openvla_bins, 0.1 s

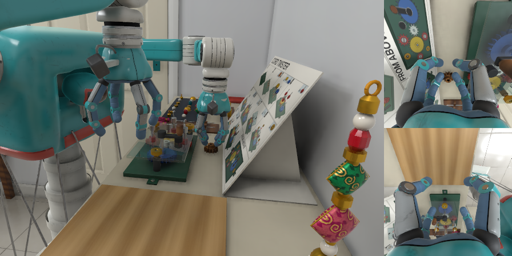R -110 -7 431, -3 94 34, -61 -29 74, 80, tips 0 -47 123, 46 0 123, 0 46 123, -46 0 123. L 50 28 647, -3 94 34, -78 19 -59, 28, tips 0 21 123, 21 0 123, 0 -20 123, -20 0 123. Base. Camera 314, 3 -94 -34

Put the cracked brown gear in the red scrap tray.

128 128 128 128 128 128 161 128 128 128 128 128 128 128 128 128 128 128 128 128 127 132 128 128 128 57 128 128 128 128 128 128 128 128 128 128 128 128 128 128 128
